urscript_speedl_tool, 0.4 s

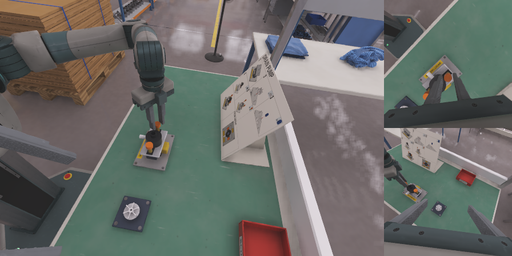R -175 272 90, 57 80 17, 28 0 -96, 128. L -91 483 438, 0 100 0, 69 0 73, 32. Base. Camera 590, 6 75 66, 100 -8 0

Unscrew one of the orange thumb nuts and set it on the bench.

speedl(in_tool([0.000, 0.000, 0.000, 0.00, 0.00, 0.00]), a=5) # right
rq_move(0) # right
speedl(in_tool([-0.002, -0.001, -0.001, 0.00, 0.01, 0.01]), a=5) # left
rq_move(218) # left
set_base([0.000, 0.000, 0.000])
